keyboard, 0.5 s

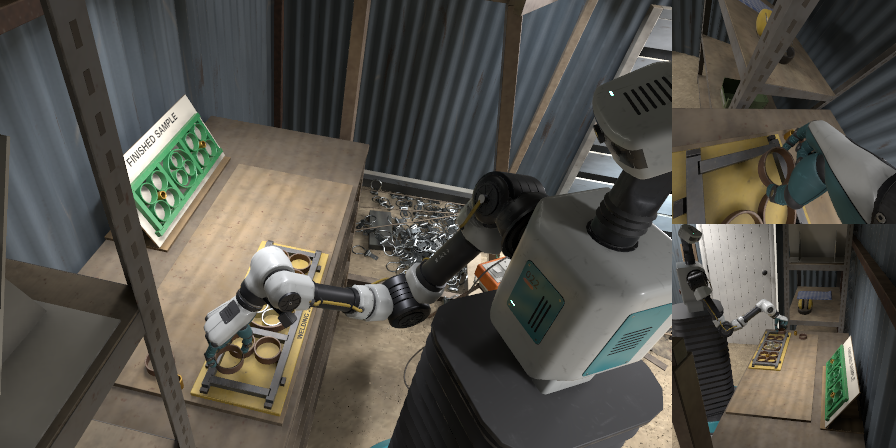R -148 874 558, -2 100 -1, -84 -2 -54, 36, tips 15 12 125, 16 81 125, 6 45 63, -10 43 56, -22 42 51. Base. Camera 959, 6 66 75, 100 -9 0

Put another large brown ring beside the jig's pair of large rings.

> d3 f5 s2 x15
